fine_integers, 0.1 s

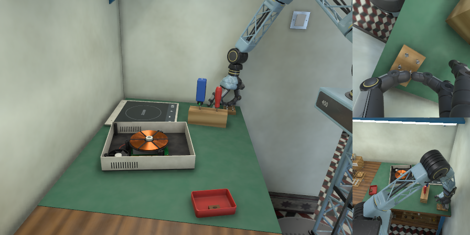R 405 -550 33, 8 4 -100, 93 37 9, 1, tips 0 -15 158, 30 100 173, 0 10 160, -30 99 175. Base. Camera 685 741 557, 0 -90 -43, -100 -2 4
40543,-55016,3328,17359,25620,1228,104,0,-1450,15825,3034,10009,17325,0,984,16019,-3034,9887,17474,0,0,0

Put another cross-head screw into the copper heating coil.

40548,-55035,3906,17362,25621,1235,0,0,-1007,15605,3034,9409,17625,0,440,15666,-3034,9660,17507,4,-1,1
